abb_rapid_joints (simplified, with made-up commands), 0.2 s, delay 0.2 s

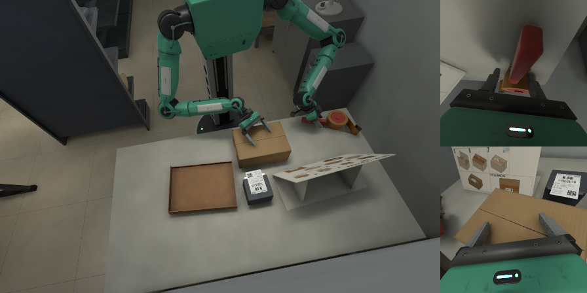R joints 19 22 -61 112 -15 -59 -129, 524 17 119, 78 34 -53, 39 -92 0, 110. L joints 32 52 -71 106 11 -91 118, 507 396 38, 35 56 -75, -85 53 -1, 60. Torso joints 732. Base. Camera 1055 -326 1066, -50 11 -86, 33 94 -7
T_ROB_R: MoveAbsJ [18.7,22.1,-61.4,112.3,-15.0,-58.6,-128.9], v10, fine, tool0;
T_ROB_R: g_MoveTo 110.0;
T_ROB_L: MoveAbsJ [32.2,52.2,-70.5,106.2,11.3,-90.9,117.8], v10, fine, tool0;
T_ROB_L: g_MoveTo 60.0;
Set_torso [732.0];
Set_base [0.0,0.0,0.0];

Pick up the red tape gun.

T_ROB_R: MoveAbsJ [18.7,22.0,-61.5,111.5,-13.9,-58.8,-128.9], v40, fine, tool0;
T_ROB_L: MoveAbsJ [31.6,50.8,-71.6,102.9,9.6,-88.9,118.7], v80, fine, tool0;
T_ROB_L: g_MoveTo 5.6;
